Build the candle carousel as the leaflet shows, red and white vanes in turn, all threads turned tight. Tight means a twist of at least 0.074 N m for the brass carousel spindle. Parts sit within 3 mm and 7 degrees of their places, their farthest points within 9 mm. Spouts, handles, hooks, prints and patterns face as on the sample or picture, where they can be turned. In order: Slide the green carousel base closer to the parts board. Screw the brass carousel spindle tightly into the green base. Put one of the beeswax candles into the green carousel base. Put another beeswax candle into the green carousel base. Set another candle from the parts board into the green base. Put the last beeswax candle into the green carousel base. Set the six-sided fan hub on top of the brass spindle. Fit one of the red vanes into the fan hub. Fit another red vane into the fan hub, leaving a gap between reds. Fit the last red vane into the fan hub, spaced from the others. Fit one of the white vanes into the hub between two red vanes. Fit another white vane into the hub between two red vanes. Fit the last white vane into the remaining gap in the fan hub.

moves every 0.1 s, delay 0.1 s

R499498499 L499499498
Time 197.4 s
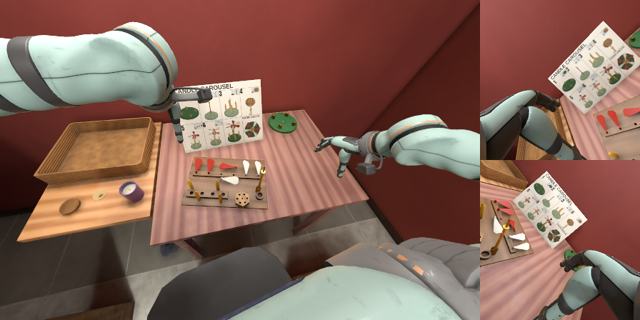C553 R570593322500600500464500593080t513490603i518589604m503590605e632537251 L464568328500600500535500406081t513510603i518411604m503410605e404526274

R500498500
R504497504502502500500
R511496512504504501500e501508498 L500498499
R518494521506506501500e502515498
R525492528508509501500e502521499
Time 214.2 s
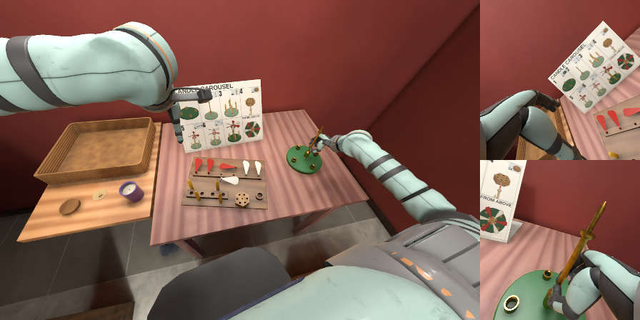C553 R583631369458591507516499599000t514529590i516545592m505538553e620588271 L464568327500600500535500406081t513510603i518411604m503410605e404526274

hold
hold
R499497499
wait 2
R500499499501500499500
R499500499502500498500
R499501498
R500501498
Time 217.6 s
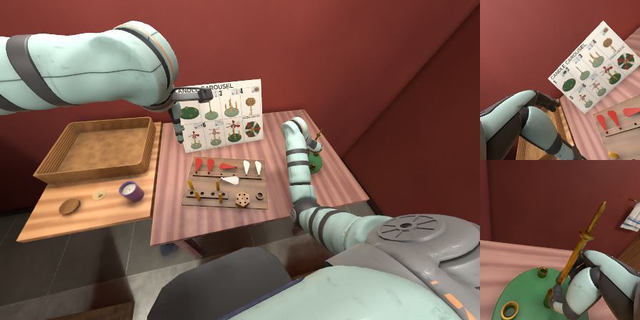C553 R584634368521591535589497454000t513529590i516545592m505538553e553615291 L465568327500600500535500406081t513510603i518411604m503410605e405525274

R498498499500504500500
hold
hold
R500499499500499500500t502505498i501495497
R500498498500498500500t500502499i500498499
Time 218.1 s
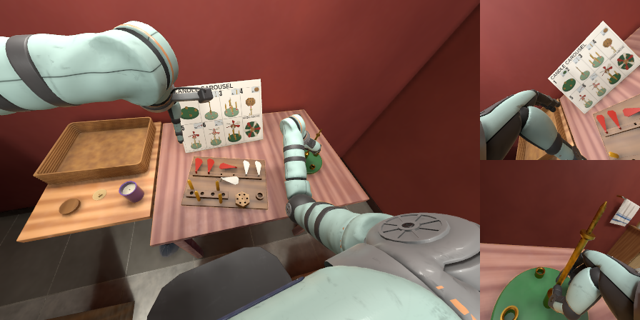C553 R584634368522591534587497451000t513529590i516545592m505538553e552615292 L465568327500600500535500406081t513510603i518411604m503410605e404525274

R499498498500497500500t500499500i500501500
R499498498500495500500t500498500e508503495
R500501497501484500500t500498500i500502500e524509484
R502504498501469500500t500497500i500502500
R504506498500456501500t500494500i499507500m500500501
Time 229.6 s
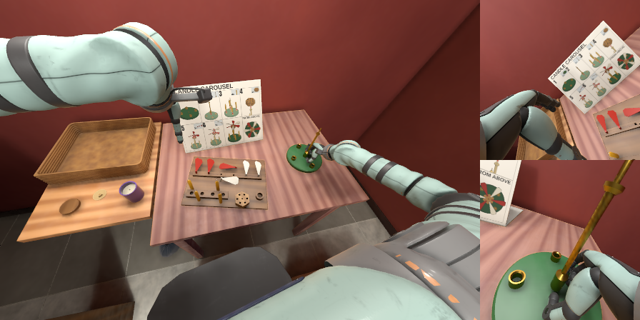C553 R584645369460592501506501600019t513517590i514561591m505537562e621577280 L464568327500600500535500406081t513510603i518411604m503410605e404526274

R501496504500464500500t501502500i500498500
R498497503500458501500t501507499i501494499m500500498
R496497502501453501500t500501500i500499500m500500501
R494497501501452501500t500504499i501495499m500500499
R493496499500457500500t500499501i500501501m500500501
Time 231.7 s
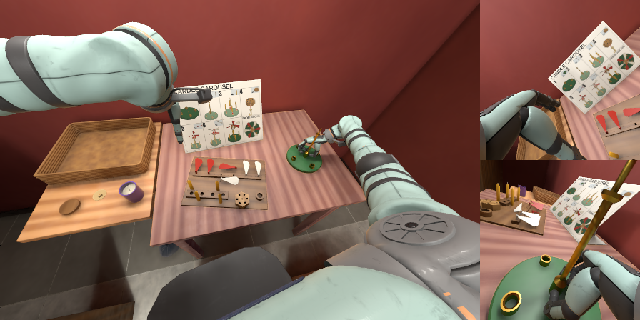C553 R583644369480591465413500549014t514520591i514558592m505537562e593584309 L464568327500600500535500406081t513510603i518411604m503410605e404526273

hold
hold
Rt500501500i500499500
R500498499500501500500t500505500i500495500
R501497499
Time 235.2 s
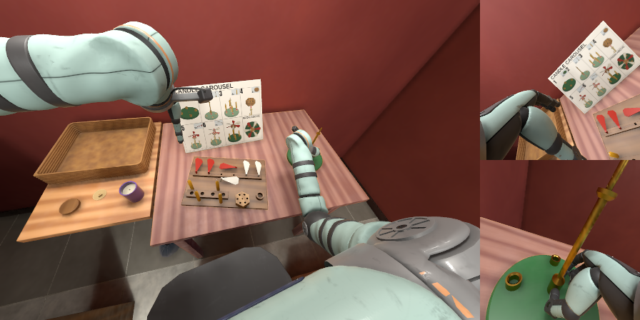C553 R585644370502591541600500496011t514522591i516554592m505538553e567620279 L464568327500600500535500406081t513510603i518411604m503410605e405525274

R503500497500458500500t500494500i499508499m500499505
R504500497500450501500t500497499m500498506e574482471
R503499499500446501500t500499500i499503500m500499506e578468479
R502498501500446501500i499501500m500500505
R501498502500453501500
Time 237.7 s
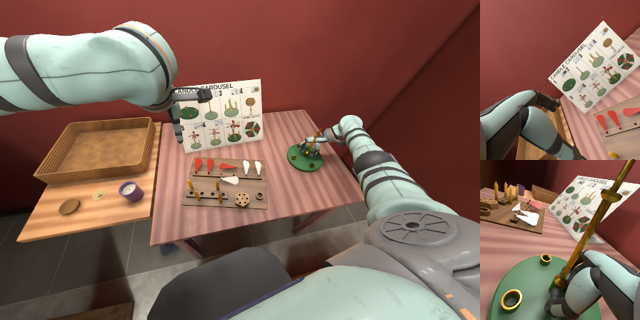C553 R583644370480591465413500550009t514523591i515553591m505537562e593583310 L464568327500600500535500406081t513510603i518411604m503410605e404525273

R500498499500517500500i500499500
R501498498500526500500t500505498i500497498m500500499
R501499497500533500500t501510497i502493496m500500497
R501499497501538501500t501513496i502489494
R501499497501541500500m500500497
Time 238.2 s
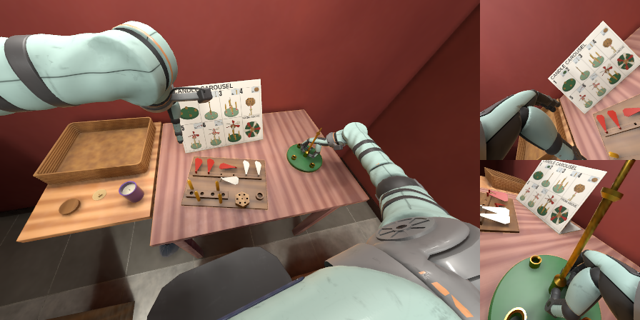C553 R583644371466591479449501586007t514524590i515552591m505537560e608590289 L464568327500600500535500406081t513510603i518411604m503410605e404526274

R500500497500540500500t501512495i502487493m500500497
R500500497501537500500e517495473
R500500498501534501500m500500497
R499500498501532501500e504505485
R498500497500532500500
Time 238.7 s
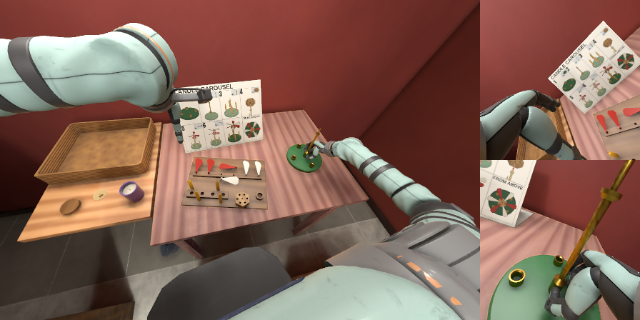C553 R584644371460591505514500599007t515524590i515552591m505537556e617589276 L464568327500600500535500406081t513510603i518411604m503410605e404526274

R498500498500533500500m500500498
R499500498501536500500
R500500498501540500500
R500500499500545500500t500512494m500501498
R499500499500548499500
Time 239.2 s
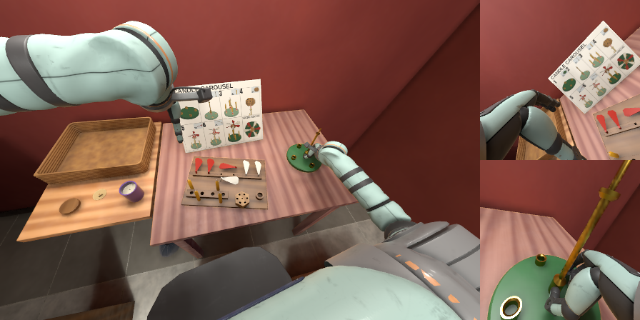C553 R584644371473591530575501566007t515524590i515552591m505537554e603608271 L464568327500600500535500406081t513510603i518411604m503410605e404526274

R498499499500548499500
R498499499500545500500
R497499498500542500500
R497499498500539499500
R498499499499532499500
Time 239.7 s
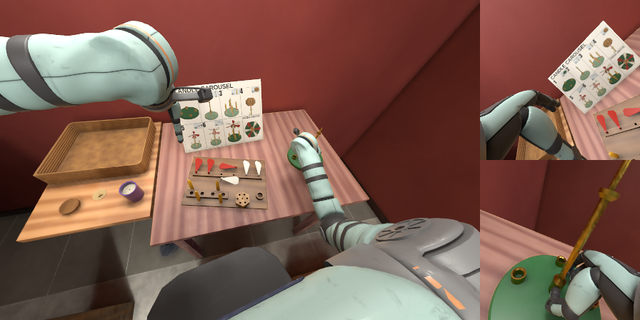C553 R585644371506591541599501484007t515525590i515552592m505538552e570619282 L464568327500600500535500406081t513510603i518411604m503410605e405525274

R498499500499525499500t501509496i502490495e469492524
R498499499t500503499i500497499
Rt500499500i500501500
R499498498500499500500t500498500
R499497497500496500500t500497500i500502500
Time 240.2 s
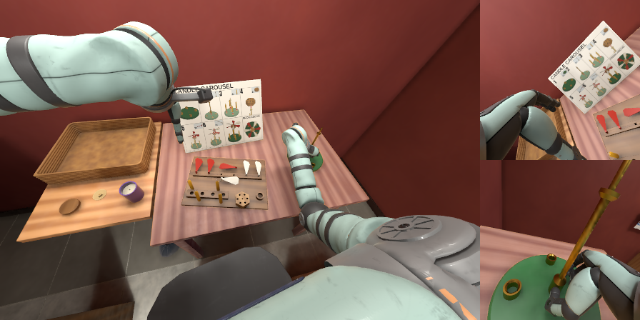C553 R585644370513591539595500469009t515523590i515553592m505538552e562617287 L464568327500600500535500406081t513510603i518411604m503410605e404525274

R500498496500483500500t499497500i499502499
R501499496500468500500t499495500i499507499m500500502
R503499497500455500500t499495500i499508500m500499505e566497467
R505499498500446501500
R504500499500442501500m500500505
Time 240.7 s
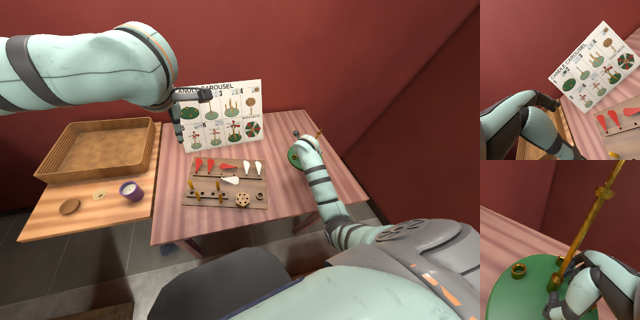C553 R585644370487592538595500532019t514517590i514561592m505537556e588616273 L464568327500600500535500406081t513510603i518411604m503410605e404526274

R502499501500442501500m500500505e576453485
R501498502500444501500
R500497502500447501500m500500503
R501496503500452501500
R503496504500457501500t500503500i500497500e515461526
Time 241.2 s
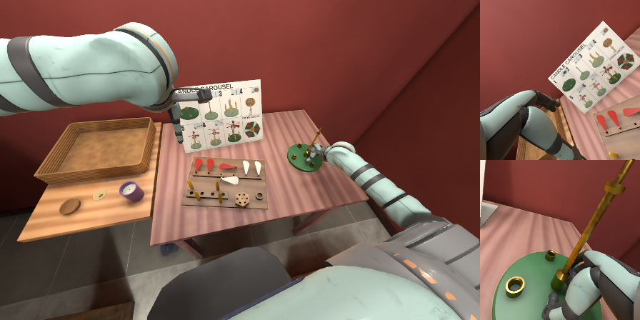C553 R584646370461592508523501597020t514517590i514562592m505537562e618589275 L464568327500600500535500406081t513510603i518411604m503410605e404526274

R504495505500459501500t500502499i500498499e495489525
R501495505501457501500t500501500i500499500
R498496504501452501500i500499500
R496497503500447501500t500505499i501494498m500500499
R494496501500452501500t500502500i500498500m500499500
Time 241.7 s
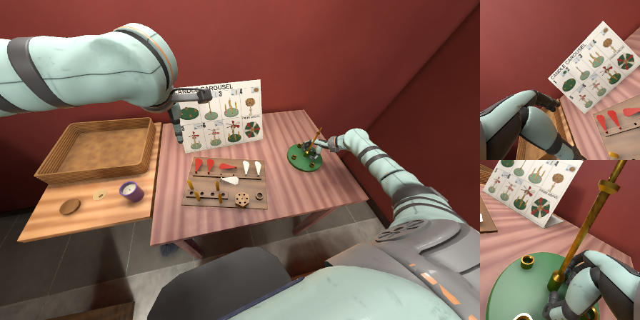C553 R585645372468591475441501581016t514519590i514559591m505537562e606588295 L464568327500600500535500406081t513510603i518411604m503410605e404526274

R493495499501463500500t500504499i500496499
R495495496500473499500t500500501i499502501m500500501
R497495495499485499500i500502501
Re487491513
R499496497500499499500t501499500
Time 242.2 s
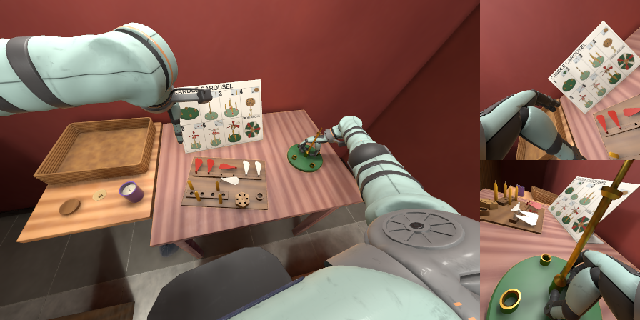C553 R584644371479591465413499549014t514521591i514558592m505537563e589580314 L464568327500600500535500406081t513510603i518411604m503410605e404526273

hold
hold
R499498497500501499500t500504500i500496500
Rt500505500i500495500
R500497497i500495500
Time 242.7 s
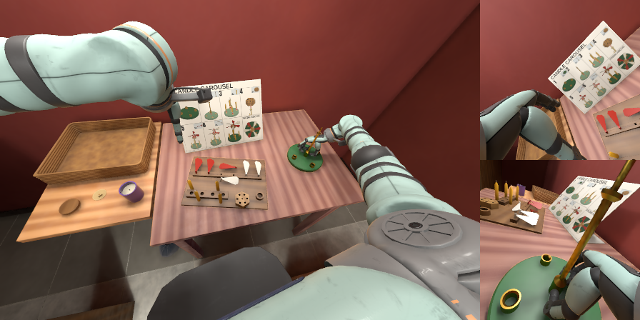C553 R584644370480591465413500550011t514522591i514556592m505537563e591581312 L464568327500600500535500406081t513510603i518411604m503410605e404526273

Rt500498500i501495500
R499497498500507500500i501495500
R499498499500516500500t500499499i500499499
R501499497500524500500t500505498i500496497m500500499
R501499497500530500500t501511496i502492495m500500497
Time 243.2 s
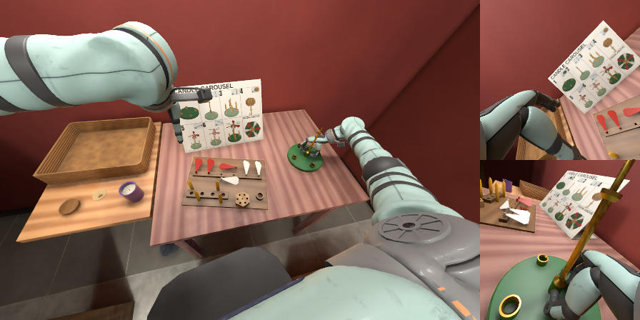C553 R584644371474591469426501567009t514522590i515551591m505537562e602586301 L464568327500600500535500406081t513510603i518411604m503410605e404525273

R501498497501535501500t501513495i502489494e531510456
R501498497501538501500m500500497
R501499497500538500500t501512495i502487494m500500497
R500500498500537500500
R500500498501534500500m500500497
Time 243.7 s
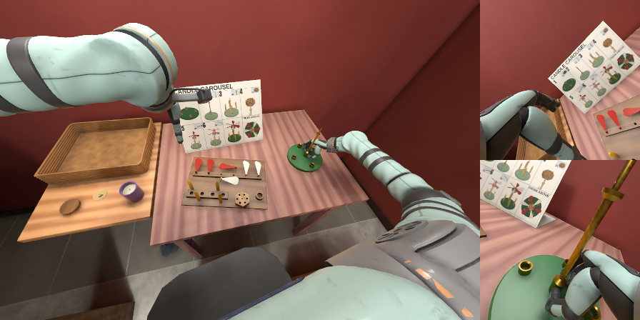C553 R584645372461592493484501599007t514524590i515551591m506537558e617585282 L464568327500600500535500406081t513510603i518411604m503410605e404526274

R500500497501530500500e512488489
R499500497500528501500
R498500497500528501500m500500498e495522486
R498500498500531500500
R499500498500535500500
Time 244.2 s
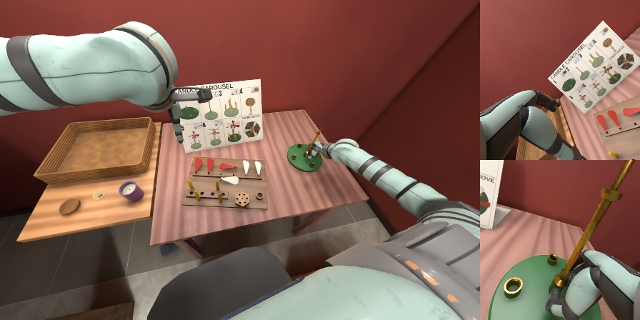C553 R584644371462591515539501592007t514524591i515551592m506537555e618589275 L464568327500600500535500406081t513510603i518411604m503410605e404526274

R500500498501541500500m500501498
R500500498501547499500
R499500498500550499500
R498500499500550500500
R498499499500543500500
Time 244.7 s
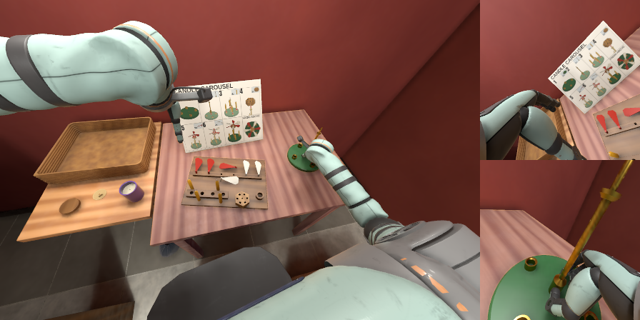C553 R585644371487591539595500532008t514524591i515551592m506538553e593613276 L464568327500600500535500406081t513510603i518411604m503410605e404526274

R497499499500533499500t501509496i502490495
R498499499500518499500t501503499i501496499e475504514
R499498499500505500500t500499500i500501500
R500498498499499500500t500498500
R501498497500495500500t500497500i499502500
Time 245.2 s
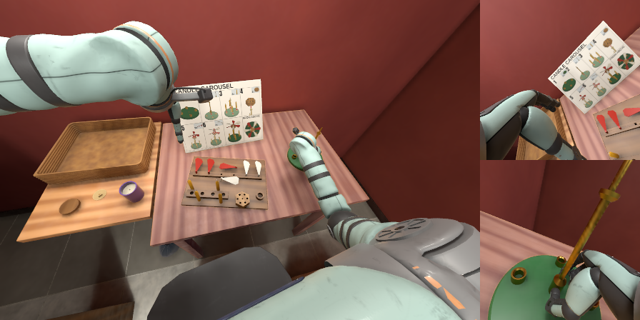C553 R585644371499591540600500503009t514523591i515552592m506538553e581616281 L464568327500600500535500406081t513510603i518411604m503410605e404526274

R501498497500484500500t500497500i500502499
R502499497500471500500t499494501i499507500m500500502
R503500497500460500500t499494500i499509500m500499505e559473480
R504500498500452500500t500497500i499507500m500498506
R503499499500449501500t500500499m500499506
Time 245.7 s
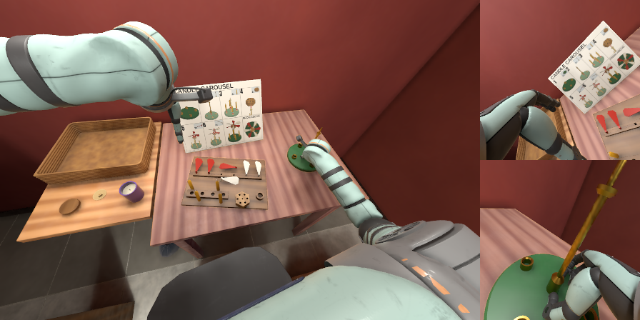C553 R586645370477592533582499557020t513516591i514561592m506537557e604606272 L464568327500600500535500406081t513510603i518411604m503410605e404526274

R501498501500451501500m500500505
R500497502500457501500
R500497502500463501500
R501497502500467501500
R503496502500470501500t501503500i500497500
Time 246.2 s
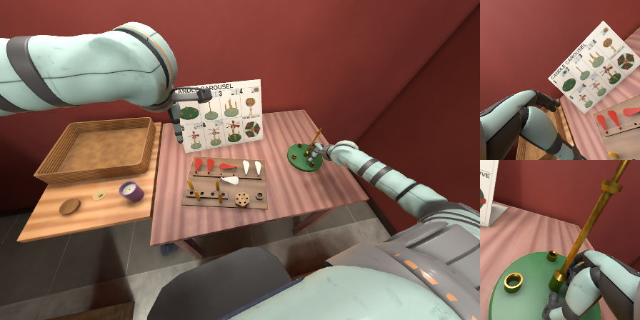C553 R585646371460592506518501598019t513517590i514562592m506537562e621581278 L464568327500600500535500406081t513510603i518411604m503410605e404526274

R503496503500469500500t500502500i500497499
R501496504501465500500
R498497503501458501500t500502500i500497499
R495497502500454501500t501507498i501493498m500500498
R493496500500456501500t500501500i500500501m500500501
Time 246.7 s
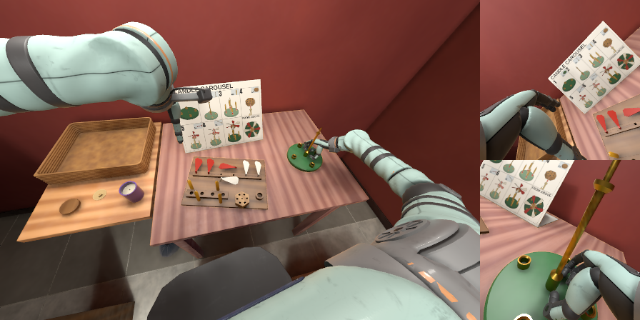C553 R585645372466591477443500582011t514522590i515555590m506537561e610586292 L464568327500600500535500406081t513510603i518411604m503410605e404526274

R493495498500463500500t500504499i500496499m500500499
R495495497500478499500t500498501i499503501m500500501
R498496497500492499500
Rt500498501
hold
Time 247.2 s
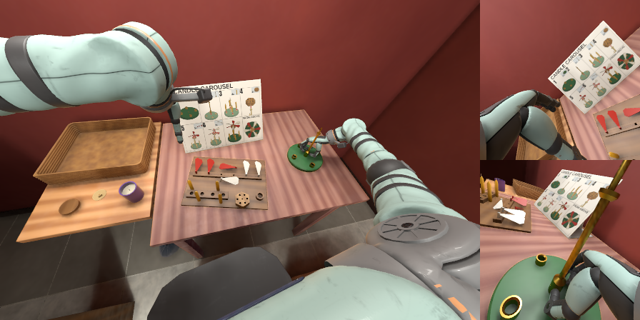C553 R584644371474591469423500563013t514521591i514558591m506537562e600584304 L464568327500600500535500406081t513510603i518411604m503410605e404525273

Rt500502500i500498500
R498498498t501505500i501495500
R498498498500502500500
R498497498500501500500t500501500i500495500
R498497497t500498499i500495500
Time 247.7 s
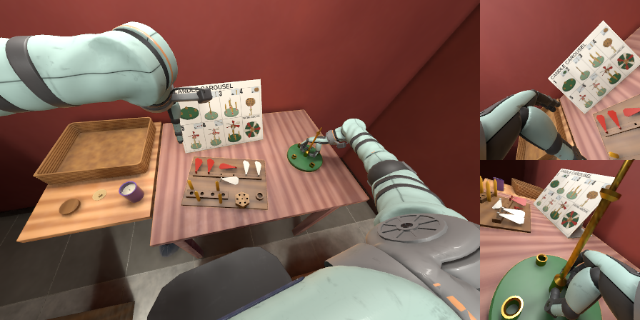C553 R584644371474591469423500564009t514523591i515553592m506537562e600585303 L464568327500600500535500406081t513510603i518411604m503410605e404526273

R499498498500509500500t500500499i500498499
R501498499500522500500t501507497i501495497m500500498
R502498498501532500500t502513495i502491494m500500497
R502499497501537500500t502513495i502490495
R501499497500537500500t502513494i502489494m500500497
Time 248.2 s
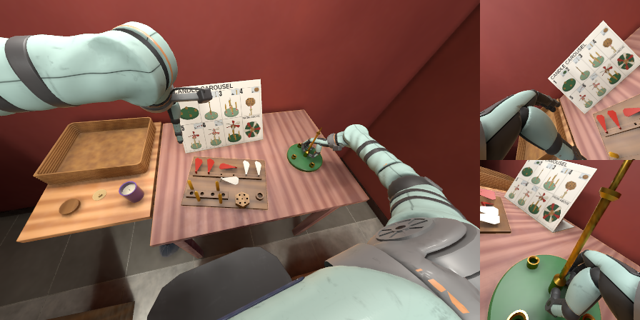C553 R584644371464591483457500590007t515524590i515552591m506537559e613585288 L464568327500600500535500406081t513510603i518411604m503410605e404526274

R500499497500535500500
R500500498500531500500t501513494i502488494m500500497
R499500498500528500500
R499500497500526500500
R498500497500524501500m500500498
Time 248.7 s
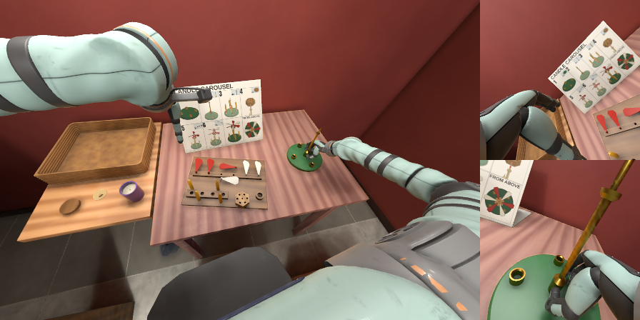C553 R584644372460592505513501599007t515525590i515552591m506537556e621575282 L464568327500600500535500406081t513510603i518411604m503410605e404526274

R498500498500526500500
R499500498500529499500
R500500498500534499500m500501498
R500500498501539500500
R500500499501546500500
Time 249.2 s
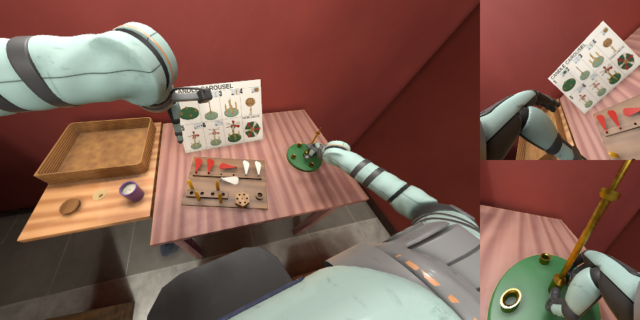C553 R584644371469591527566500575007t515525590i515552591m506538553e615593275 L464568327500600500535500406081t513510603i518411604m503410605e404526274

R500500499500550499500
R499500499499550499500
R498499499500547499500
R497499499500539499500
R497499499499530500500t501510495i502490495e443515519
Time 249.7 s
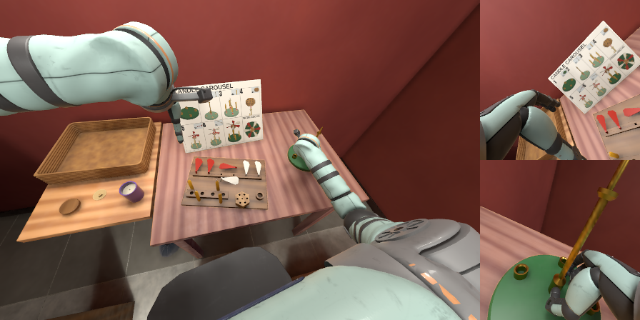C553 R586644372502591541600500494007t514525590i515552591m506538553e585614282 L464568327500600500535500406081t513510603i518411604m503410605e404526274

R498499498499517500500t501504498i501496498e459509511
R498499498499505499500t500499500i500501500
R499498497499499499500e493502499
R499498496500496500500t500497500i500502500e497503496
R500498496500484500500t500497501i500502500
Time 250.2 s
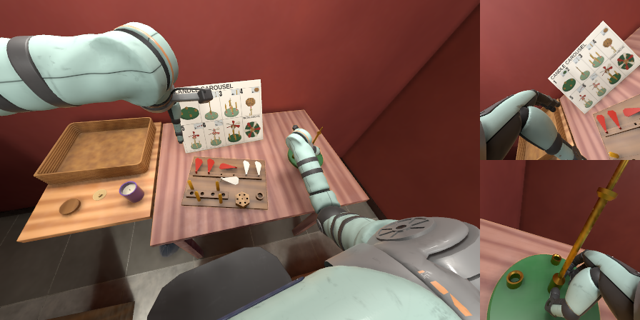C553 R585644371505591541599500487010t514523591i515553592m506538553e574617284 L464568327500600500535500406081t513510603i518411604m503410605e404526274

R501499497500470500500t499495500i499506500m500500501
R504499497500456500500t499495500i499508500m500499504e566482474
R504500498500447500500i499506500m500498506e578465475
R503500499499444501500m500499506
R502499501499444501500m500500505
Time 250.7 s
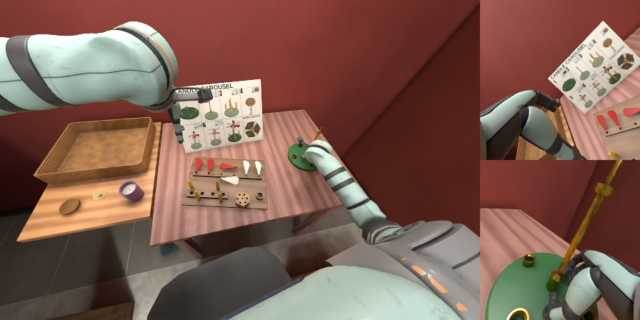C553 R586645371475592531577500563019t514517591i514561592m506536558e606604272 L464568327500600500535500406081t513510603i518411604m503410605e404526274

R501497502500451501500
R501496502500459501500m500500502
R501497502500465501500
R502497502501469501500t500503500i500498500
R503496503500470500500t500502499i500498499
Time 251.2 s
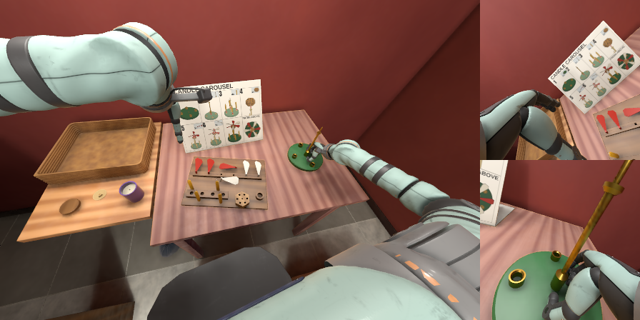C553 R585646371460592504512501599018t513517591i514561592m506536562e621580279 L464568327500600500535500406081t513510603i518411604m503410605e404526274

R502496504500468500500t500501500i500499500
R499496503500459501500t500501499i500498499
R497497503500451501500t501506498i501493498m500500498
R493496501501452501500t500501500i500499500m500500501
R492495498501459501500t501504499i501496499m500501500
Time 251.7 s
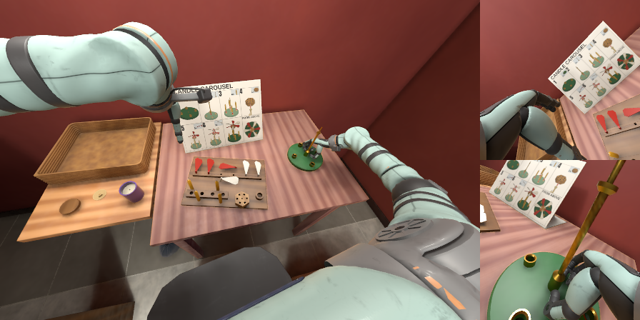C553 R585645372467591475440500580011t514522589i515556590m506536561e606586296 L464568327500600500535500406081t513510603i518411604m503410605e404526274

R495495497500474500500t500498501i499502501m500500501
R497496497500489499500
Rt500498501
Ri500501501m499500501
hold
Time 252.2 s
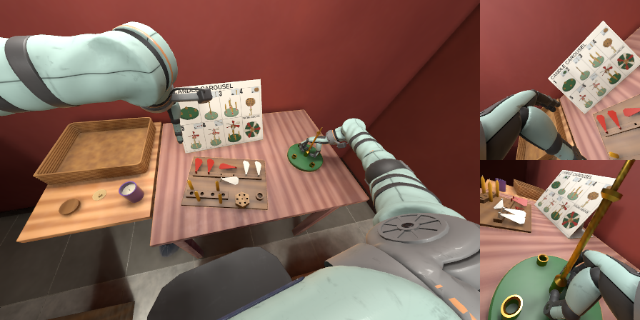C553 R584644371474591469422499563014t514520590i514558591m505536562e599584304 L464568327500600500535500406081t513510603i518411604m503410605e404526273

Rt500501500i500499500
R499498498500501500500t501505500i501495500
R500497498500502500500
R500497498i500495500
R498497498t499498500i500495500
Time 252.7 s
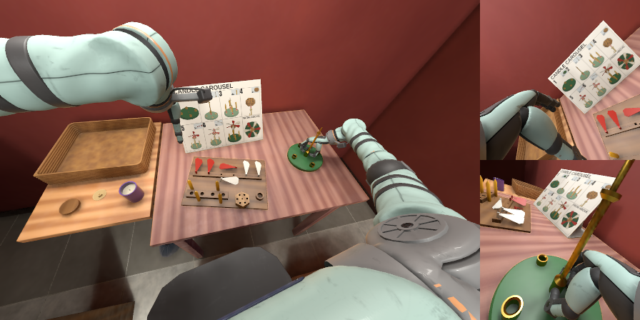C553 R584644371473591469424500565008t515524591i515554592m505536563e600585303 L464568327500600500535500406081t513510603i518411604m503410605e404526273

R499498498500508499500i500497500
R500498499500519499500t500503498i501496498m501500499
R501498498500530500500t501509496i502493495m501500497
R502499497501537501500t501513495i502489493
R501499497501537500500m500500497
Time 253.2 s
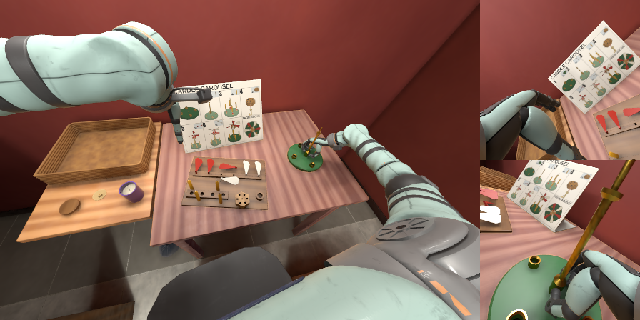C553 R584644372464591482456500590007t514524590i515552591m506536560e612586289 L464568327500600500535500406081t513510603i518411604m503410605e404526273

R501499497500535500500t501513495i502487494m500500497
R500499498500532500500
R500500498500529500500m500500497
R499501497500526501500i503487493
R498501497500525501500
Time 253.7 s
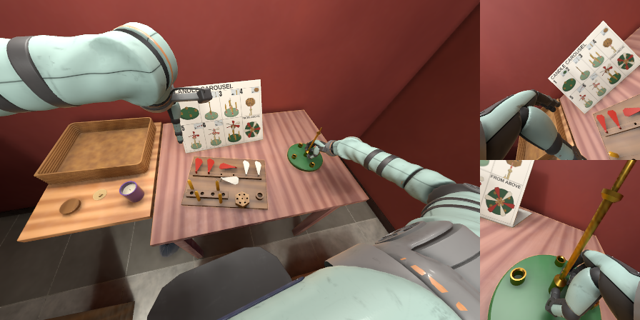C553 R585645372460591504512501599007t514525590i517551592m506536556e621576282 L464568327500600500535500406081t513510603i518411604m503410605e404526274

R498500498500526500500m500500498
R499499498501529499500
R500499498501534499500
R500499499501539499500t504511496i495488492m500501498
R501499499501545499500
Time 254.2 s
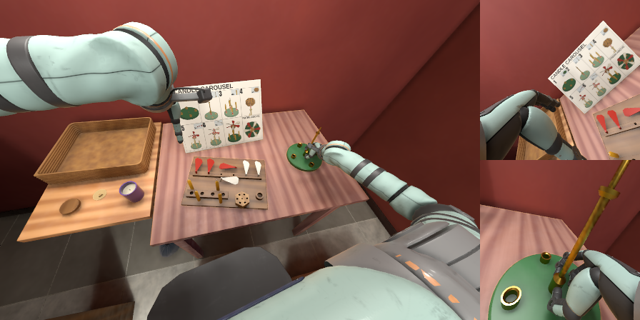C553 R585645372469591526565501576004t513526589i525550592m506537554e614594275 L464568327500600500535500406081t513510603i518411604m503410605e404526274

R500499499501550499500i494487491
R499498498500550499500
R499498498500547499500t505511495e438532522
R498499498500540499500i503488493e439523522
R498498499500531499500t502511495i502490495e441516520
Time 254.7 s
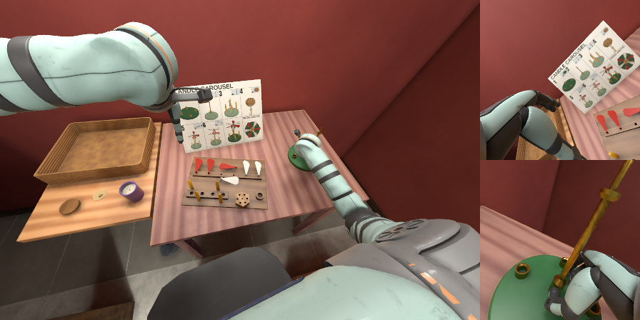C553 R586644372499591541600501500007t517524591i515551592m506537553e585614282 L464568327500600500535500406081t513510603i518411604m503410605e404526274

R497498498499518499500t500505498i501496498
Rt499500500i499500500
R499498497500499500500t499499500i499501500
R499497497500496500500t499498500i499502500
R500498496500486500500t499497500i499502500
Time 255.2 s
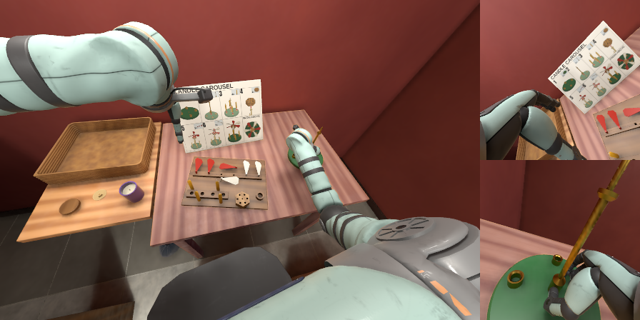C553 R586644371504591541600500490010t516522591i515553592m506537553e576616284 L464568327500600500535500406081t513510603i518411604m503410605e404526274

R501499496500472500500t499495500i499505499m500500501
R503500497500458500500t499493500i499509499m500499505
R504500498500448500500t498496499e574464476
R504499499500444500500i499504500m500500505e572451483
R502499501499444501500i500501500m500500505e558444494
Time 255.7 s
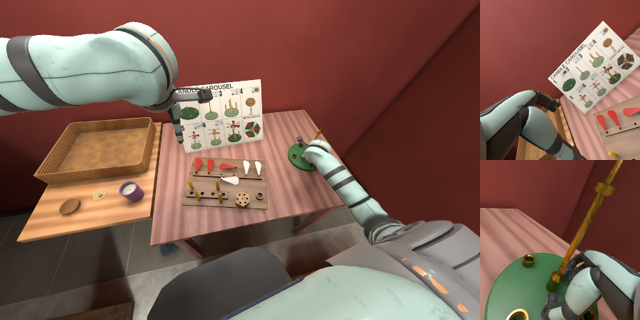C553 R586645371476592532579499561020t514516591i514562591m506536558e607603273 L464568327500600500535500406081t513510603i518411604m503410605e404526274

R501498502499450501500
R501496502500458502500m500500503
R500496502501465502500
R502495503501469501500t500502500i500499500
R504496503500470500500
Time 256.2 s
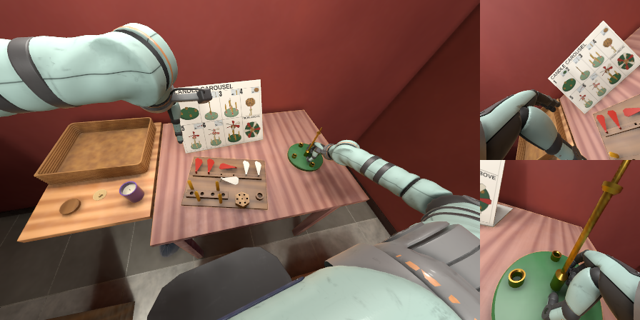C553 R585646371460591505514501599020t514517591i514562591m506536562e621577281 L464568327500600500535500406081t513510603i518411604m503410605e404526274

R503496504500470500500t500506499i500495499m500500499
R499496504500464501500t500502500i500499500m500500501
R497497503500454501500t501504499i501495499m500500499
R494497501501451501500t500499500i500500501m500500501
R492496499501456501500t500501500i500497500m499500500
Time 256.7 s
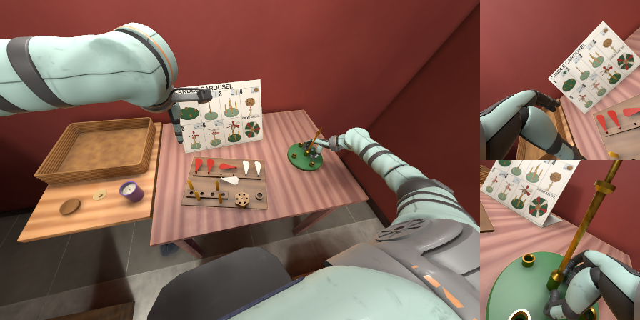C553 R586645372466591477443500582013t514521590i514557591m506537562e607585295 L464568327500600500535500406081t513510603i518411604m503410605e404526274

R493495497501469500500t500499501i500501501m500500501
R496495497500486499500
hold
hold
hold
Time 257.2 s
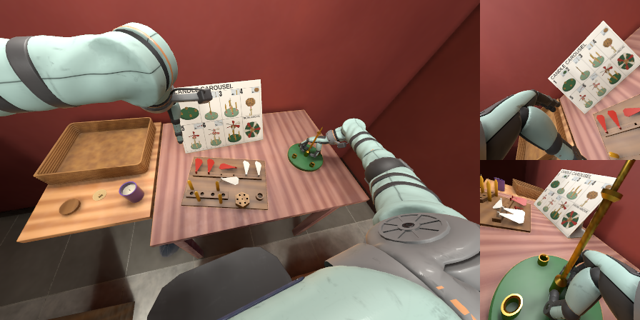C553 R585645372474591469423500564014t514520591i514558592m506537563e599584305 L464568327500600500535500406081t513510603i518411604m503410605e404526273

hold
Rt500505500i500495500
R499497498500501500500
Ri500495500
Rt500498500i501495500
